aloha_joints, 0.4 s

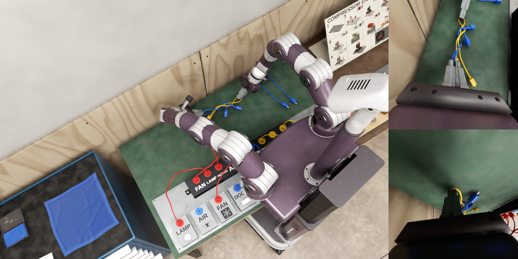R joints 8 51 31 82 -108 -37 27, 479 -117 17, 12 56 -82, -98 21 0, 0. L joints 9 44 60 28 -136 -69 -129, 519 115 86, -8 -67 -74, -99 11 1, 3. Torso joints 793. Base. Camera -118 465 1554, 37 -17 -91, -64 -76 -12
[0.156, 0.770, 1.039, 0.486, -2.381, -1.208, -2.247, 0.03, 0.137, 0.894, 0.533, 1.431, -1.882, -0.649, 0.476, 0.00, 0.793, 0.000, 0.000, 0.000]

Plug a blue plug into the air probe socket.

[0.175, 0.784, 1.024, 0.478, -2.380, -1.223, -2.252, 0.05, 0.133, 0.907, 0.537, 1.418, -1.870, -0.645, 0.467, 0.03, 0.793, 0.000, 0.000, 0.000]
